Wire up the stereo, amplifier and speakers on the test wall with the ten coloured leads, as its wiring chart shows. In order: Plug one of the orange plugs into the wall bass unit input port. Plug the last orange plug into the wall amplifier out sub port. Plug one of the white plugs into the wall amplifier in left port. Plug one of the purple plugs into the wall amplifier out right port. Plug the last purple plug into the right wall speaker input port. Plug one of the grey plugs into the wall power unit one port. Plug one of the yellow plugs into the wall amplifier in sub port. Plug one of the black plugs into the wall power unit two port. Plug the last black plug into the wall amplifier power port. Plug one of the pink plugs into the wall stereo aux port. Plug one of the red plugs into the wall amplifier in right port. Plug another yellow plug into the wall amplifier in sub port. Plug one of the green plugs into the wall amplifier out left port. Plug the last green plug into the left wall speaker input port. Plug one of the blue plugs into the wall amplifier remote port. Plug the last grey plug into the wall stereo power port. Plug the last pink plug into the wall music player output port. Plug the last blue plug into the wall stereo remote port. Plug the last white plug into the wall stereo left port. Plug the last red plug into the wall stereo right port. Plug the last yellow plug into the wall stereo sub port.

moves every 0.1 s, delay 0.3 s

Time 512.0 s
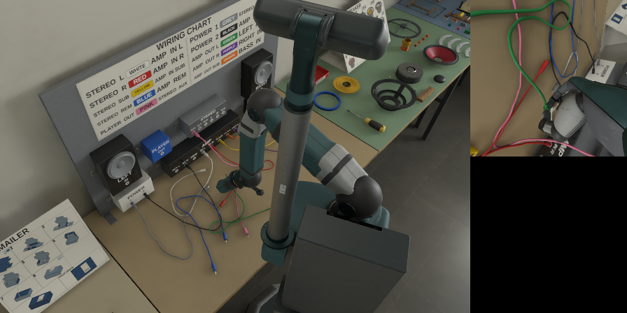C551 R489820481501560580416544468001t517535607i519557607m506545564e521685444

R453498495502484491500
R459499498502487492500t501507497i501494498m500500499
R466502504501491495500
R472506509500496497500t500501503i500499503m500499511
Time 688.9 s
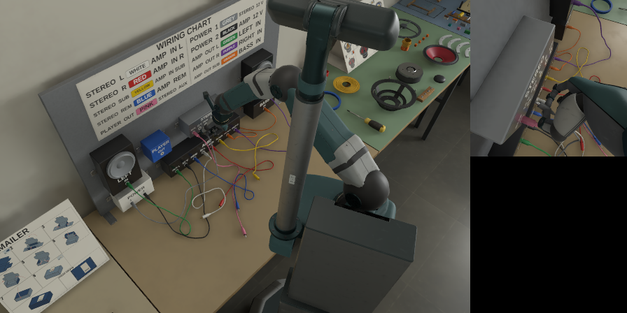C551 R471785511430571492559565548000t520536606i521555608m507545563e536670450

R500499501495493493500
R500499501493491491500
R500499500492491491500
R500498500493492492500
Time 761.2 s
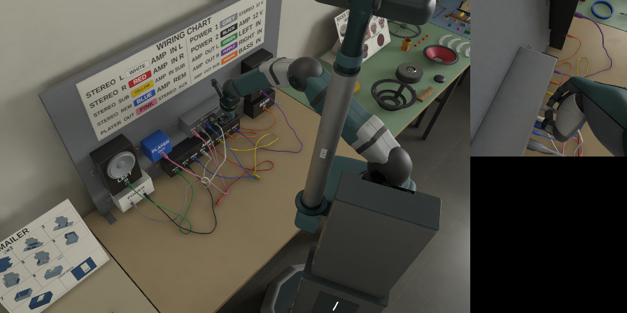C551 R477785526430571490560566545000t514537606i518557608m506545563e549676468

R498499502t506518490i504481486
R501499499t506516492i504483488
R502500498500500500500t506514493i504484489
Rt505513493i503485489
Rt504510495i503489492m500500499
R500499501t502506497i501493495
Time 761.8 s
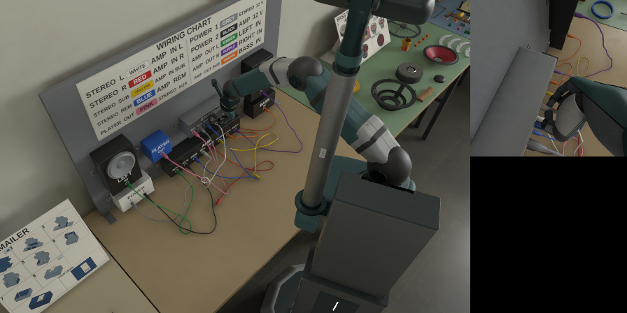C551 R478785526430570490560566545000t515537606i519557608m506545563e549676467

Rt500502499i500497498
Rt500499500i500501500m500500501
R500500500t500497500i500503500m500500501
Rt500495502i499505500
Rt501492501i499508499m500499505
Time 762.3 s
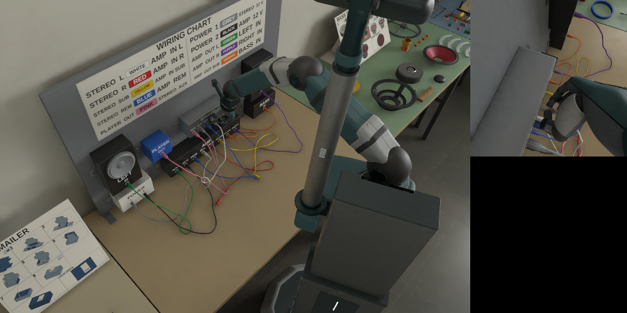C551 R478785526430570490560566545000t515536606i518557608m507545562e549675467

Rt502494501i499506500m500499506
Rt502498499i500503500m500500506
R501499500m500500506
R504496500500501500500i500499500m500500505
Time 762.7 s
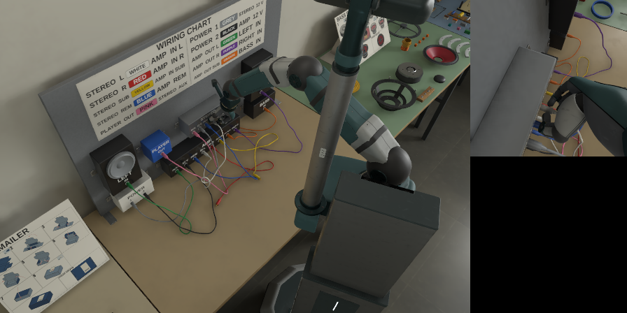C551 R478785526430570490560566545009t516530608i518564607m506544565e549675467

R507492501
R511489502500501500500m500500502
R514488502500502500500
R513487502500502500500
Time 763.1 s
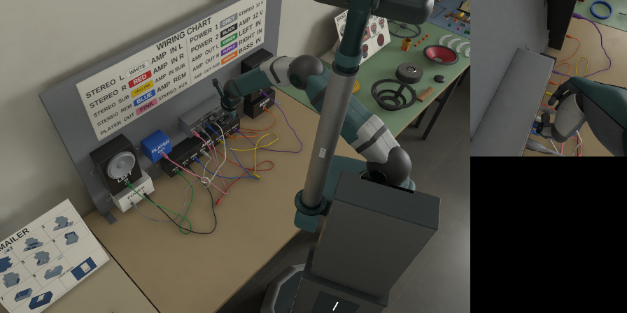C551 R479784526430570490560566544011t517529607i518565608m506544573e550675467

R511489501
R506493500
hold
hold
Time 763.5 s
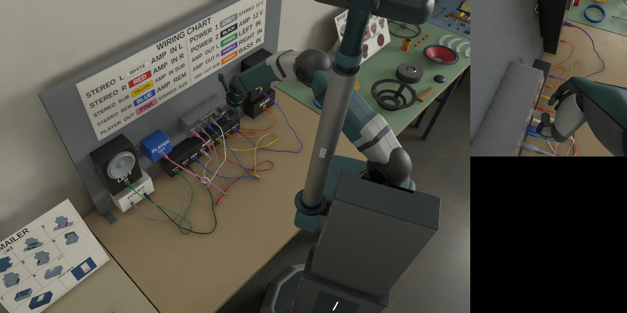C551 R484779527429570492561566543010t517529607i517565608m507544574e553669466

hold
R501495496502496500500
R501489491504491500500
R500484486505486499500
R500481484506483499500
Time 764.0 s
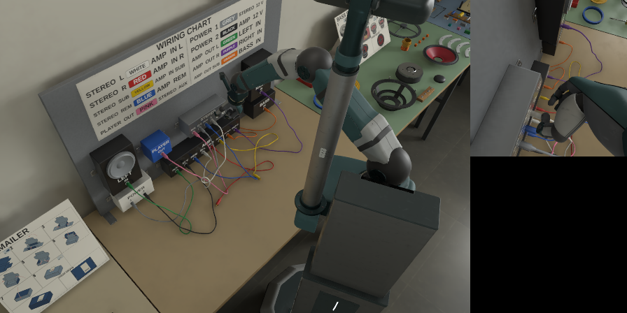C551 R485778527430571492561566543010t517529607i517565608m507544574e554668466

R500480481508480499500
R499481478509478499500
R499489477510476498500
R499499476511475498500
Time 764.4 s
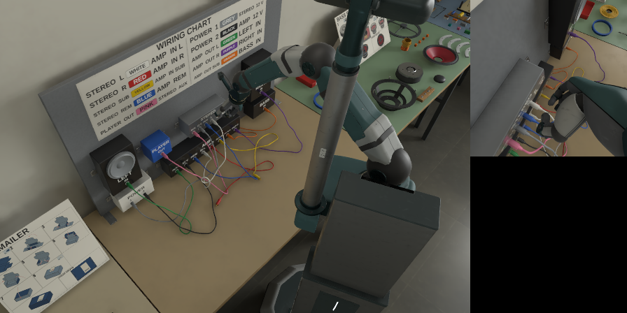C551 R485771521432572484552562559010t517529607i517565608m507544574e557661462

R498507475511476498500
R498510475511476498500
R498511475512475498500
R498511474512476498500
